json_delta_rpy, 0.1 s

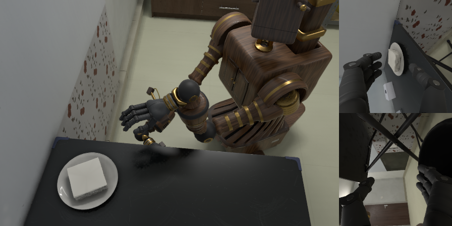R 570 188 401, -28 96 -1, 1 -1 -100, 98, tips 0 -59 145, 23 57 147, 0 57 147, -23 57 147. L 717 198 862, 91 0 -42, -42 0 -91, 62, tips 0 40 145, 23 -39 147, 0 -39 147, -23 -40 147. Camera 808 750 1713, -22 -53 -82, -93 37 1

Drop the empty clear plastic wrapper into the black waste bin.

{"right": {"position": {"x": 4.0, "y": -10.9, "z": 0.9}, "rotation": {"roll": -0.6, "pitch": -0.4, "yaw": 0.0}}}
